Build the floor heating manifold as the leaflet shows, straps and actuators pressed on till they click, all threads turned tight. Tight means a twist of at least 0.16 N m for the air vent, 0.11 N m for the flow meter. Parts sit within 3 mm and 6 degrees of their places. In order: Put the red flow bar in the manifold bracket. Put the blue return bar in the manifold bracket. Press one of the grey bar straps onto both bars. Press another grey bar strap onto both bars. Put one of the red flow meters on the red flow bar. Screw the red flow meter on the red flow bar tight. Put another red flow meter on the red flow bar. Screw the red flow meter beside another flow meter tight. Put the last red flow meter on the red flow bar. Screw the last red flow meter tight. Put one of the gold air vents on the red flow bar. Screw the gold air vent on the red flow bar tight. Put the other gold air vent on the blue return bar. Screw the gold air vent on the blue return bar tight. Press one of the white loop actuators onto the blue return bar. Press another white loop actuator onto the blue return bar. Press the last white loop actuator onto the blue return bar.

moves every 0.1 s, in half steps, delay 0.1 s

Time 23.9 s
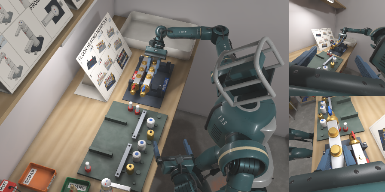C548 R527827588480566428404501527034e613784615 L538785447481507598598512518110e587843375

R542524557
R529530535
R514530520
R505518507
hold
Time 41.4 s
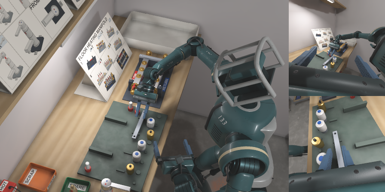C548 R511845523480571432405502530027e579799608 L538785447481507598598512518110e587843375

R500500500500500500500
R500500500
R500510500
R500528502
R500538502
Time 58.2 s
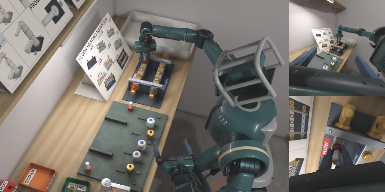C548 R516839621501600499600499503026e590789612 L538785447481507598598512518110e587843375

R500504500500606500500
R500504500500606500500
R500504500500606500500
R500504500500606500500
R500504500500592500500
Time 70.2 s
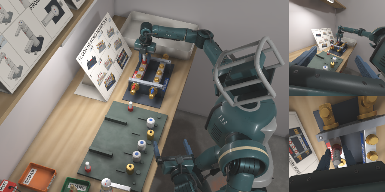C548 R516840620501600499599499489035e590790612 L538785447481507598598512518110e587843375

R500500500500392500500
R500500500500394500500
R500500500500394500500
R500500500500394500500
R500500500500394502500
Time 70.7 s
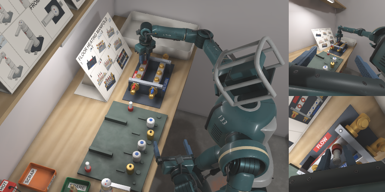C548 R516840620501600499569500572035e589790612 L538785447481507598598512518110e587843375

R500500500500394502500
R500500500500394500500e502490502
R500500500500394500500
R500498502500392500500
R500500500500392500500
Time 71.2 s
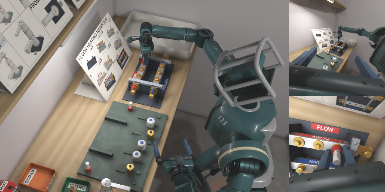C548 R516840620501600499466501594035e590789612 L538785447481507598598512518110e587843374

R500500500500394500500
R500500500500394500500
R500500500500392500500
R500500500500392500500
R500500500500394500500
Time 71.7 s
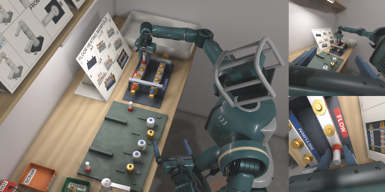C548 R516840621501600499402501520035e590789612 L538785447481507598598512518110e587843374

R500500500500394500500
R500500500500394500500
R500500500500408500465
R500502500500480500500
R500502500500560500486
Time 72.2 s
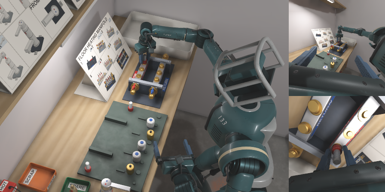C548 R516840621501600499422500437035e590790612 L538785447481507598598512518110e587843375

R500500500500596500500
R500500500500600500500
R500500500500600500500e502496500
R500500500500602500500
R500500500500602500500
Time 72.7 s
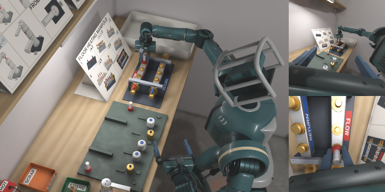C548 R516840621501600499402501521026e590789612 L538785447481507598598512518110e587843375

R500500500500602500494
R500500500500602500500
R500500500500602500500
R500500500500602500500
R500500500500602500500
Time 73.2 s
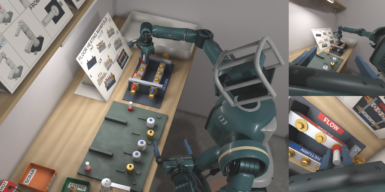C548 R516840620501600499462501592026e590790612 L538785447481507598598512518110e587843375

R500500500500600500500e500492502
R500500500500602500500
R500500500500602500500
R500500500500602500500
R500500500500602500500
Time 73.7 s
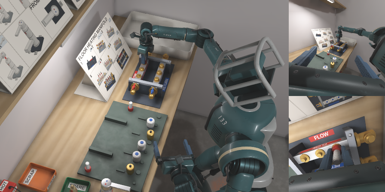C548 R516840620501600499554500584026e590789612 L538785447481507598598512518110e587843375

R500500500500600500500
R500500500500602500500
R500500500500602500500
R500500500500602500500
R500500500500602500500
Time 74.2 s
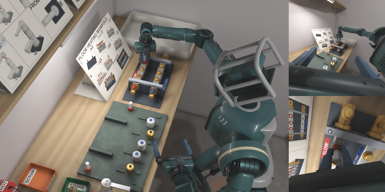C548 R516840620501600499600499504026e590790612 L538785447481507598598512518110e587843375

R500500500500602500500
R500500500500596500500
R500500500498574500500
R500500500498550500500
R500500500500526500500
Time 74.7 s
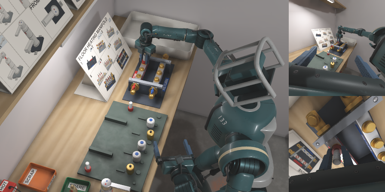C548 R516840620501600499571499429026e590790612 L538785447481507598598512518110e587843375

hold
hold
R500500500500514500500
R500500500500526500500
R500500500500520500500
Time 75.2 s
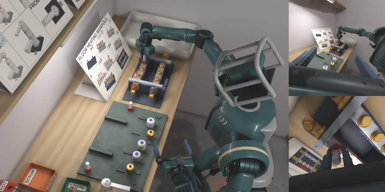C548 R516840620501600499560499420026e590790612 L538785447481507598598512518110e587843375

hold
hold
R500500500500502500510
hold
R500500500500500500500
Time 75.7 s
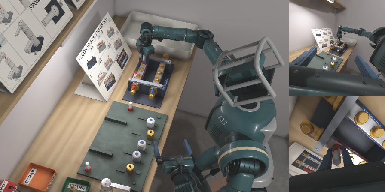C548 R516840620501600499555499416034e590790612 L538785447481507598598512518110e587843375

hold
R500496500
R500474500
R500450498500498500500
R499428494500488500500e490480499
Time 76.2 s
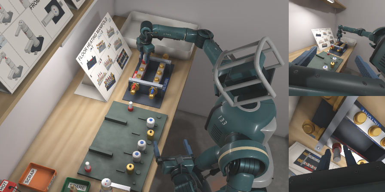C548 R516835620501600499555499417036e589789612 L538785447481507598598512518110e587843375

R496420483500476500506e484476498
R489440453500462500500
R482472420500448500500
R478498405500442500500
R478516405500442498500
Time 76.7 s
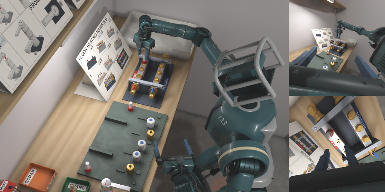C548 R512822605501600499583499445042e584787611 L538785447481507598598512518110e587843375

R480528405500444498500
R480532405500444500500
R479532407498442500500
R478532407498442500500
R478532405500444500500
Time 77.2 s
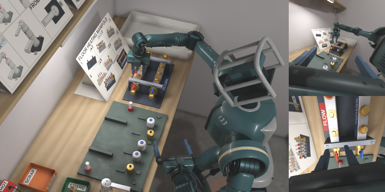C548 R506831579502600499600498497042e574790606 L538785447481507598598512518110e587843375

R479532407500444502500
R479530409498444502500
R481530414500448500500
R484528424500454500500
R487526436500460500500
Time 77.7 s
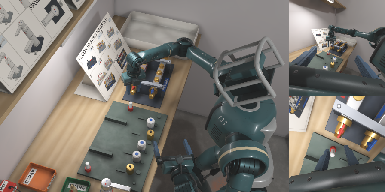C548 R501839555501600500589499546042e561795597 L538785447481507598598512518110e587843375

R490526457500468500500e478504480
R493526473498476500500
R495516487498488500500
R498506498500496500500
hold
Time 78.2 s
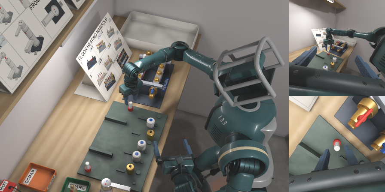C548 R499844548502600499579499562042e558796593 L538785447481507598598512518110e587843375

R502500500
hold
R500504500
R500522500
R500542502
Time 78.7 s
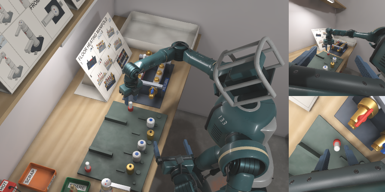C548 R499846548502600499579499562042e558797594 L538785447481507598598512518110e587843375

R500552502
R500548500
R500538500
R500526500
R500514500
